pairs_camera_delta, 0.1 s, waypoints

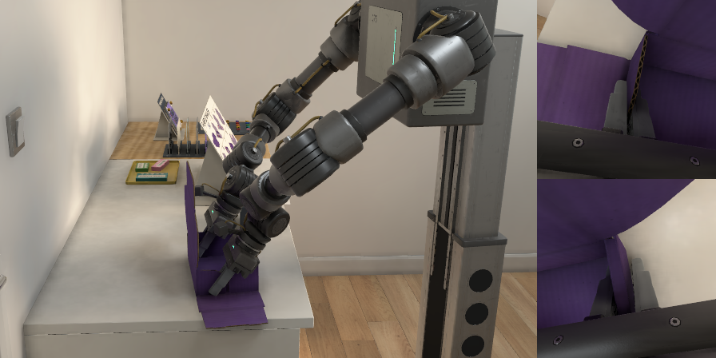R -179 181 1765, -55 82 17, -19 -33 93, 14. L -122 250 1573, -59 80 14, -20 -31 93, 2. Base. Camera 745, 1 -95 -31

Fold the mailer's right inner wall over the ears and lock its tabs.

R: position x=-2 y=+7 z=+1 rotation rx=+0.1 ry=-0.2 rz=+2.3 grip=-1 | L: position x=+0 y=+5 z=+0 rotation rx=+0.1 ry=+0.3 rz=-0.1 grip=-2 | base forward=+0 left=+0 turn_left=+0.0
